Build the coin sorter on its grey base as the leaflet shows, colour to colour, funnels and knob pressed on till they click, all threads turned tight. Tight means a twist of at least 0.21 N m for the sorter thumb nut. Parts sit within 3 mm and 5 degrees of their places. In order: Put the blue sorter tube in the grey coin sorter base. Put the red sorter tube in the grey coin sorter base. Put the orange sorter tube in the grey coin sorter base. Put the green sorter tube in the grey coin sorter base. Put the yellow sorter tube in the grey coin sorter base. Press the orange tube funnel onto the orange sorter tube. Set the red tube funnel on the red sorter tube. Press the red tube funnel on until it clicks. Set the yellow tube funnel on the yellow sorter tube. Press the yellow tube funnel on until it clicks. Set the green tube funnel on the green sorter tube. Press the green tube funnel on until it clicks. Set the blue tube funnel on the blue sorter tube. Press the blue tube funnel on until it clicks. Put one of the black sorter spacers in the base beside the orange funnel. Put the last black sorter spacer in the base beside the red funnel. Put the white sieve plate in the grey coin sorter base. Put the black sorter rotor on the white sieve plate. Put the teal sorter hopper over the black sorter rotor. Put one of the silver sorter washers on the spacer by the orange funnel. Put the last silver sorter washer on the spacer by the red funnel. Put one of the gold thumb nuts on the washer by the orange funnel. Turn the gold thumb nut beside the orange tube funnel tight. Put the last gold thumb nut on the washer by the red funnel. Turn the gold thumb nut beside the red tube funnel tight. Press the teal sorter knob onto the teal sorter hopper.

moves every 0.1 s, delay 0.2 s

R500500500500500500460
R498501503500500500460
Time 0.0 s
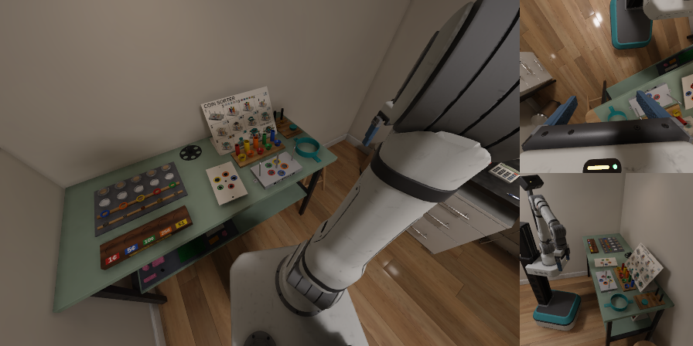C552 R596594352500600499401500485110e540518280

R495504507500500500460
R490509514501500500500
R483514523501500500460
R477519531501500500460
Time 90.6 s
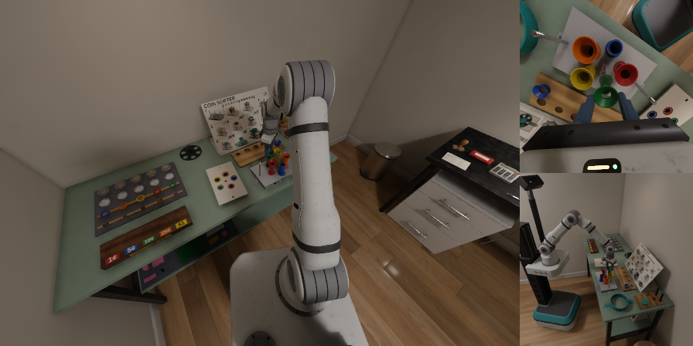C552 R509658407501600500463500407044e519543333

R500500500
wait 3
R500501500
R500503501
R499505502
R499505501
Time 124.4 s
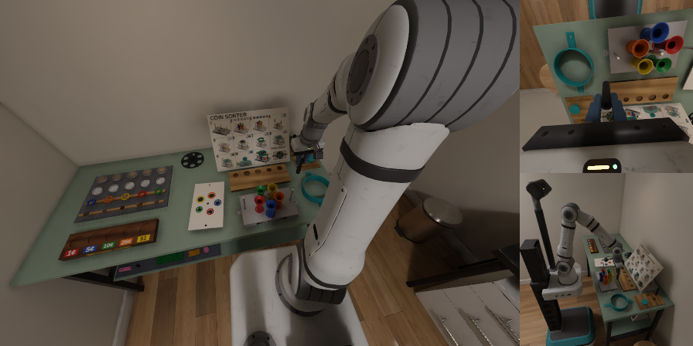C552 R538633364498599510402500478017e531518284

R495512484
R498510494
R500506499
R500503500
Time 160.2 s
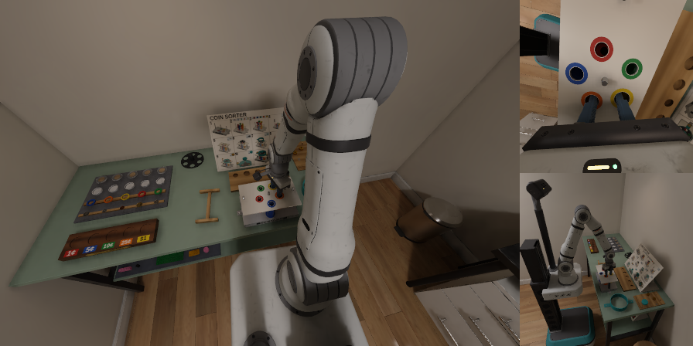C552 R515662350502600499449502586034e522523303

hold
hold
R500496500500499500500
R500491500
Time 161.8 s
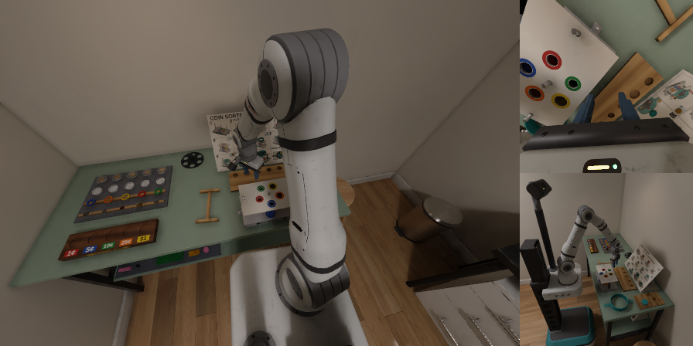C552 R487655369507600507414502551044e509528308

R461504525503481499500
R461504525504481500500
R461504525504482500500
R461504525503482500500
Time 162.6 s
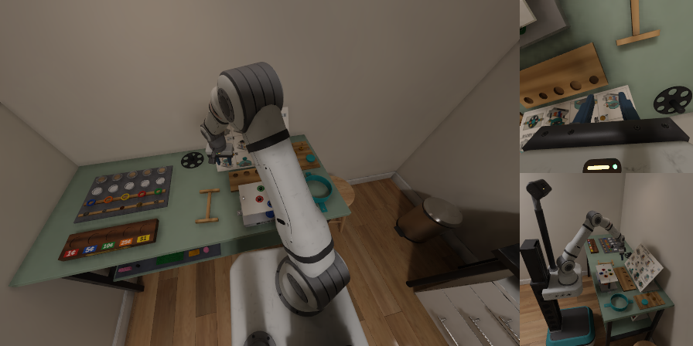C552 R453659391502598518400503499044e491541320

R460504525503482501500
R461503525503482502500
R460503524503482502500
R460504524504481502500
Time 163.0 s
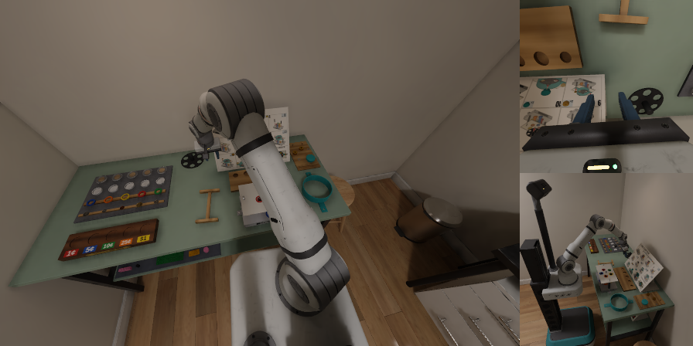C552 R436661401496597522404502472044e483551326

R460505524504481502500
R460504524503482502500
R461505523502482503500
R462508522502482503500
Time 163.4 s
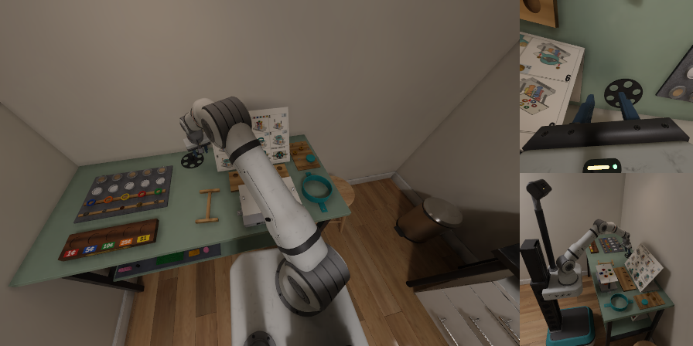C552 R419663412487596524416502446044e476563332

R467513520502485503500
R474517515502488502500
R483516510502492502500
R492512505501495501500
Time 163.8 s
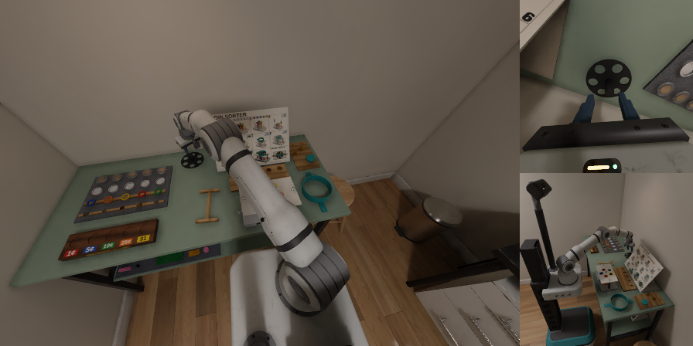C552 R402667422477595522433501426044e469586340

R498507502
R500503500
hold
hold
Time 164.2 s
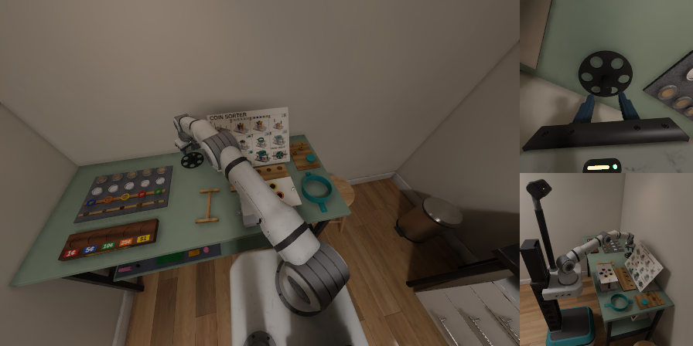C552 R398672424475595521438501421044e468592341

R500500500
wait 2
R500500500
R500505501
R500512502500500501500
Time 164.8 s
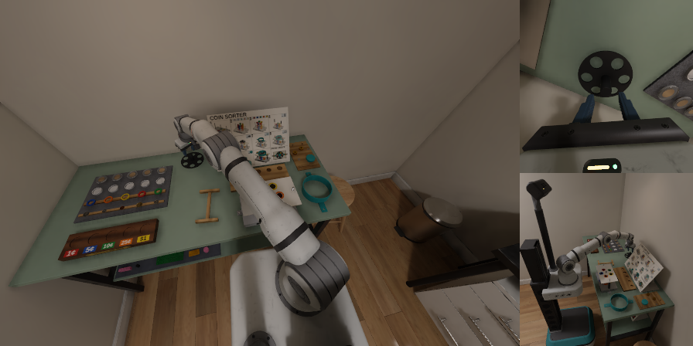C552 R398672424475595521438501421044e468592341

R500520502
R500523501
R500519500
R500512499
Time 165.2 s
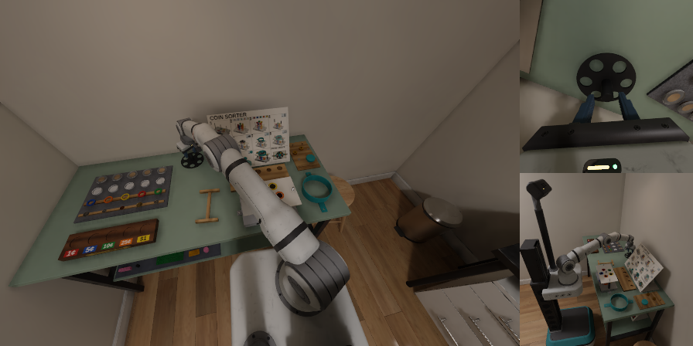C552 R398678425474594521438501421044e468595342

R500504500
hold
hold
hold
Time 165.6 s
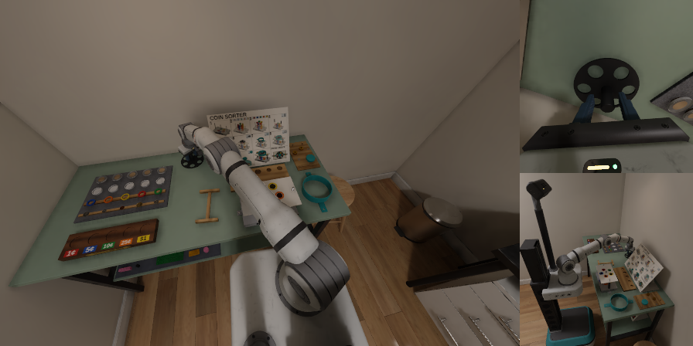C552 R398683425474594521438501421044e467599342

R500500500501499500474
hold
R500500499500500500500
hold
hold
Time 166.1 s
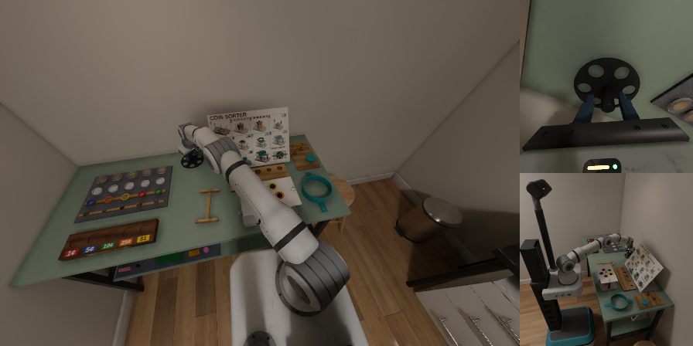C552 R398683425474594522439501421039e467599342

hold
hold
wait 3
R500493500
R500486500500499500500
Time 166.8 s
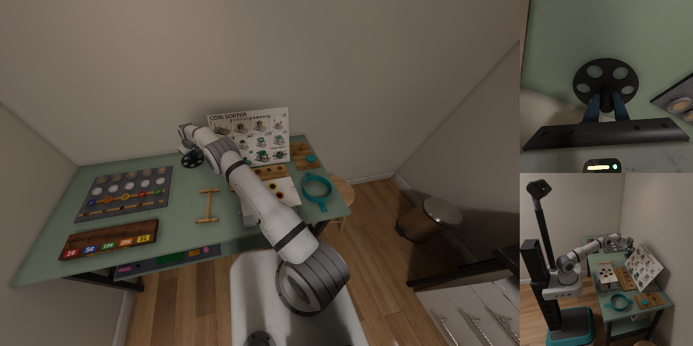C552 R398683425474594521439501421023e467598342

R500472500
R501461500500498500500
R500450499500496500500
R500445499500495500500
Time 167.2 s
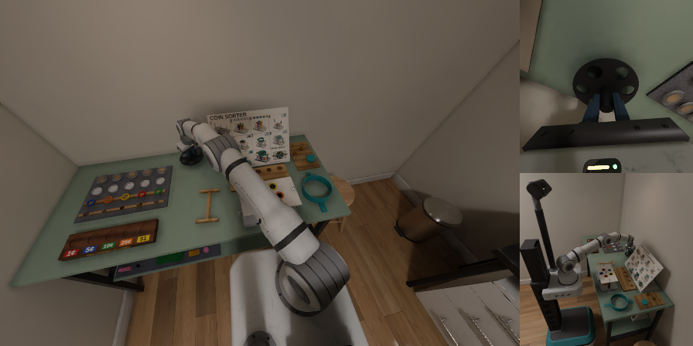C552 R398675425474594521440501420023e468595342

R500443499500495500500
R503445497500495500500
R512453491500495500500
R524463483500496500500
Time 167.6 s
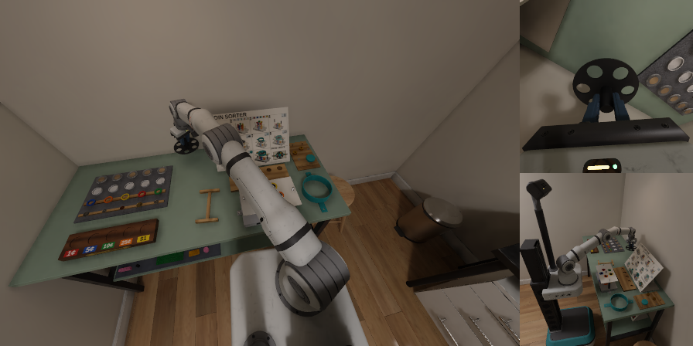C552 R399649424472594519446501416023e471582339

R536476475500496500500
R543488469500495500500
R546496466499495500500
R547499466499495499500
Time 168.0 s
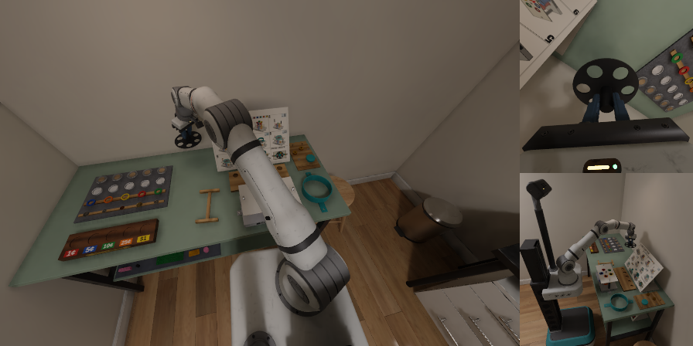C552 R412638414470594518452501412023e481558331

R547501466499495499500
R547501466499495499500
R547500466499495499500
R547500466500495499500
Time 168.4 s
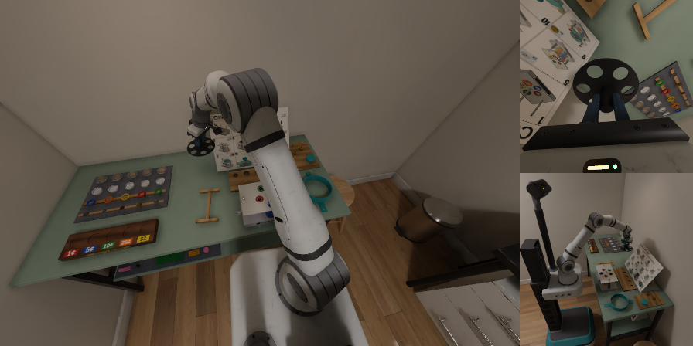C552 R429638402469594515458501409023e491544323

R547500466500495500500
R547500467499495500500
R546500467499495499500
R546500467499495499500
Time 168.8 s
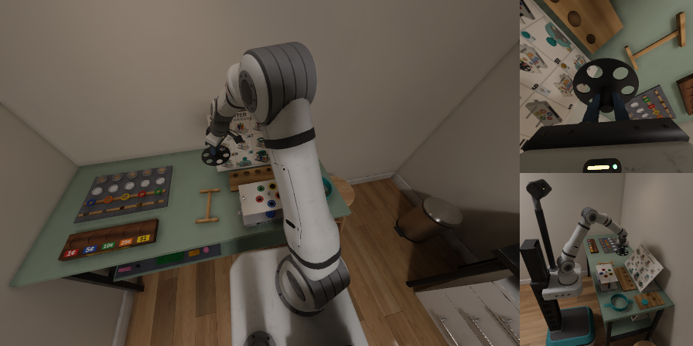C552 R449638387468594513465501406023e503532312

R546500466500495499500
R547500467500495500500
R547500467499495500500
R547500467499494499500
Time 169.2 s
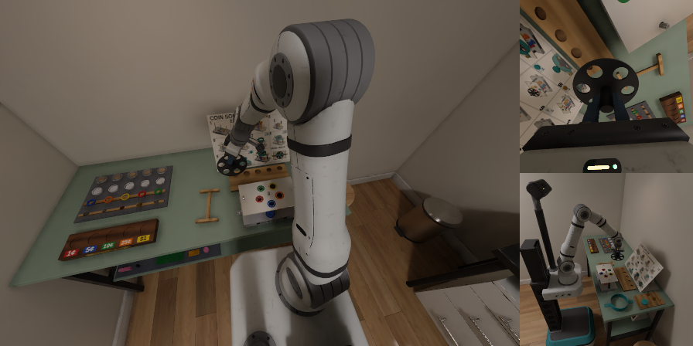C552 R472638371467594510473501404023e516522298

R546500467500494499500
R546500467500495500500
R546503468499496500500
R543508470499496499500
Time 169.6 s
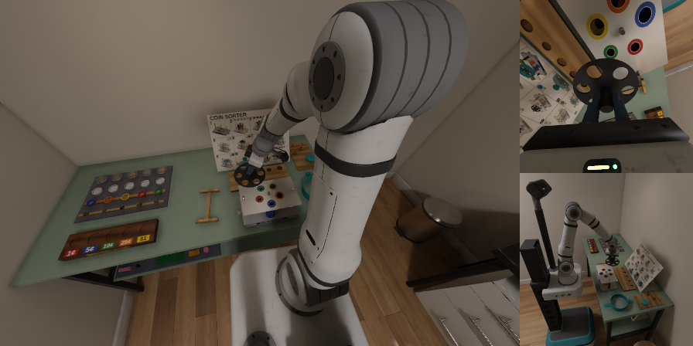C552 R492638356466594507481501402023e525518286

R533516478500496499500
R522521485500497499500
R511518493
R504512498
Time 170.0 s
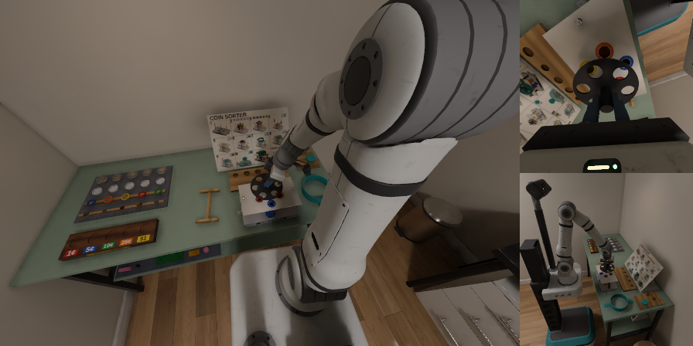C552 R506644346466594506486501401023e528517283

R500506500
R500503501
hold
R500500500
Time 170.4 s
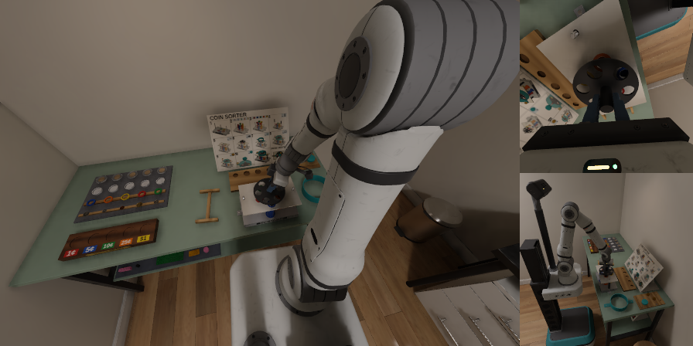C552 R507647345467594505486500401023e528518286

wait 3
R500501500500499500500
R500503500
R500504500
R500504500499500501500
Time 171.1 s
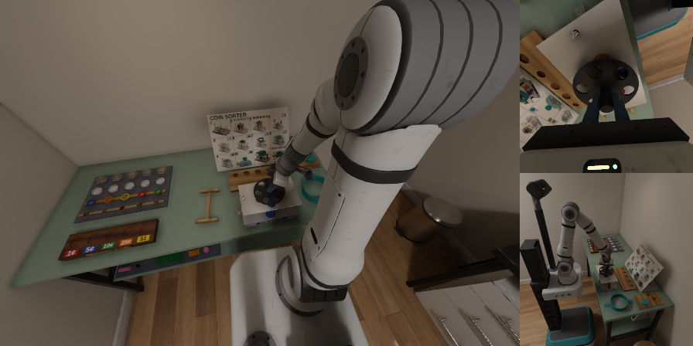C552 R507648346467594505487501401023e528518287

R500504500
R500505500
R500505500
R501505500
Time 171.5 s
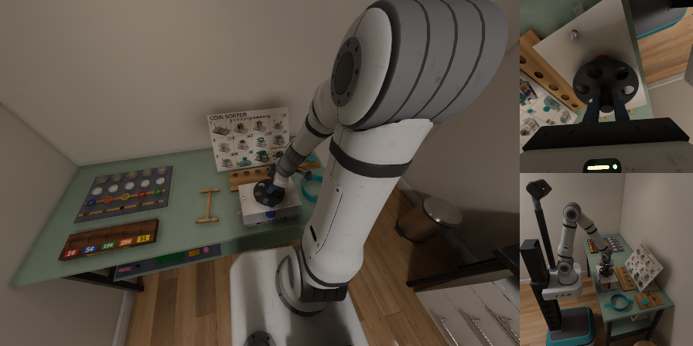C552 R507650345466594504487499401023e528519290

R501505500
R501505500
R501505500
R501505500
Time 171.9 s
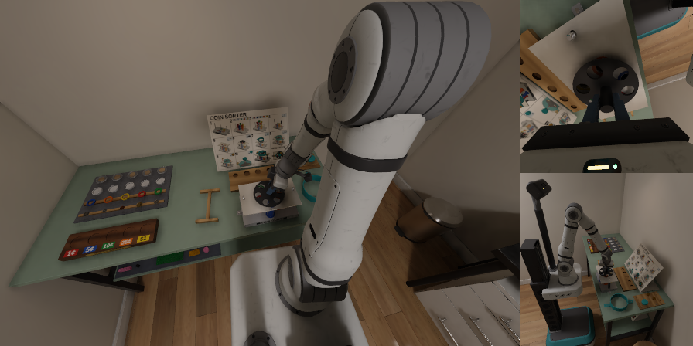C552 R507652345466594504487499401023e528519291

R501504500
hold
R501499500
hold
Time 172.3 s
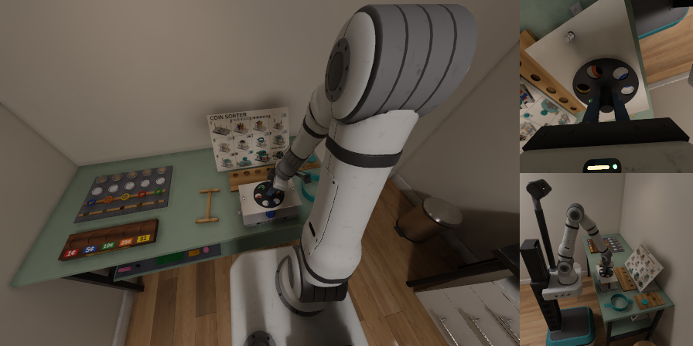C552 R507654346466594504487500401023e528520293

hold
hold
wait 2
R501500500500500499510
R501500500500500499506
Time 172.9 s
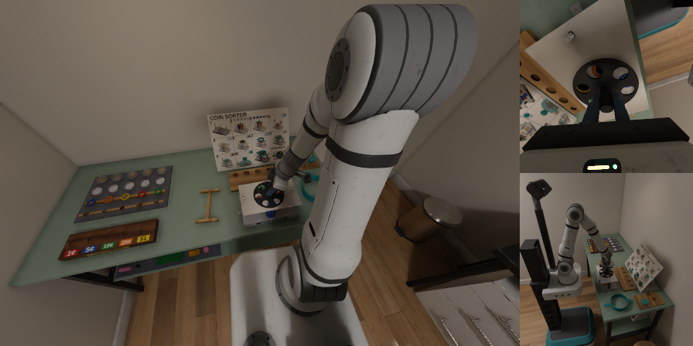C552 R507654345466594504487500401023e528520293

hold
hold
R500497500
R500492500
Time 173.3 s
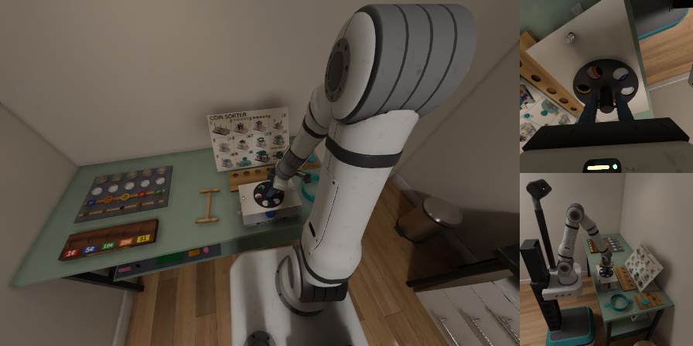C552 R507654345466594504487500401029e528520293

R500485500
R500479500500499499500
R506480504500498498500
R516486511500497497500
